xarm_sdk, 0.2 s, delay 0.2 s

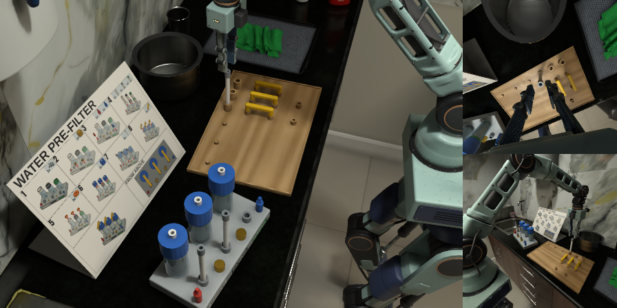R 572 -206 189, 0 0 -100, -35 -94 0, 31. Base. Camera 370 883 1082, 11 -65 -75, -98 -17 0
arm.set_servo_cartesian([571.8, -206.1, 189.2, 179.8, 0.0, -20.6])
arm.set_gripper_position(189)
base.move(0.0, 0.0, 0.0)

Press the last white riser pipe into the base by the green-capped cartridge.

arm.set_servo_cartesian([572.0, -206.2, 183.9, 179.6, -0.3, -20.6])
